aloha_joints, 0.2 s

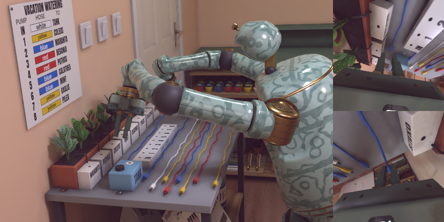R joints 126 46 -99 87 132 -144 -163, 630 -387 62, -2 -51 -86, 97 -23 11, 12. L joints 131 18 -97 76 139 -141 -159, 663 173 112, 15 45 -88, -98 -1 -17, 19. Torso joints 91. Base. Camera 106 1557 632, 26 -92 -29, -96 -26 -6
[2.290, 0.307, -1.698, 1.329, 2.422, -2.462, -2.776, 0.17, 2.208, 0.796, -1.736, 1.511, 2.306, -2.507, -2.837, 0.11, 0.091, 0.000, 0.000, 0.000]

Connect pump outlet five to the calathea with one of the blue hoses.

[2.285, 0.309, -1.698, 1.329, 2.420, -2.462, -2.778, 0.17, 2.207, 0.795, -1.736, 1.511, 2.305, -2.507, -2.837, 0.00, 0.091, 0.000, 0.000, 0.000]
